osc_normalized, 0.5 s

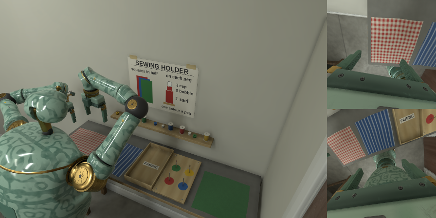R 348 -8 1164, 0 0 -100, 0 -100 0, 110. L 402 360 981, 0 0 -100, 0 -100 0, 110. Base. Camera -194 -755 1749, 71 46 -53, 54 -84 1

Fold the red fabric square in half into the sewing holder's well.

[-0.001, 0.002, 0.000, 0.000, 0.000, 0.000, -1.00, 0.000, 0.000, 0.000, 0.000, 0.000, 0.000, -1.00, -0.177, 0.455, 0.133]
